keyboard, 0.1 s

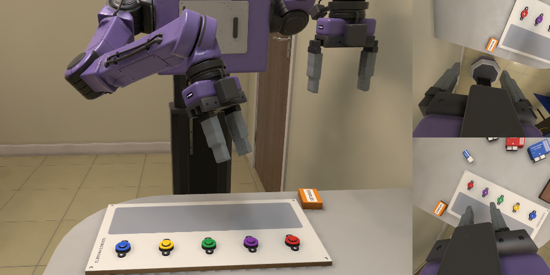R 45 235 595, 32 87 -38, -77 0 -64, 40. L 256 149 724, 0 100 0, -99 0 -17, 94. Camera 379, 0 33 94, 100 0 0

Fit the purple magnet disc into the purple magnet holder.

esc
